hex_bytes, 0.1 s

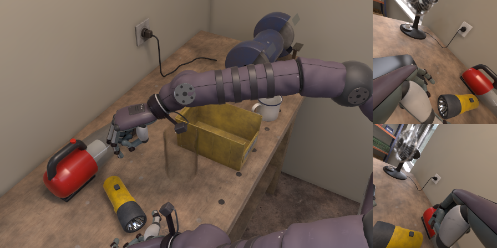R -169 661 623, -34 93 -10, -91 -36 -21, 0, tips 22 46 89, 16 42 141, 6 35 80, -9 32 71, -22 31 63. L -124 756 466, -29 52 80, 81 -30 50, 65, tips 15 14 139, 15 -97 141, 7 -35 80, -9 -32 70, -22 -32 63. Camera 1725, 0 67 74, 100 0 0

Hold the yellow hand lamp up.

81883582180A7C97EFFFF8008008008008008008008008008008008008008008007FA7FC82581F7CA8046E2800800800800800800800800800800800800800800800
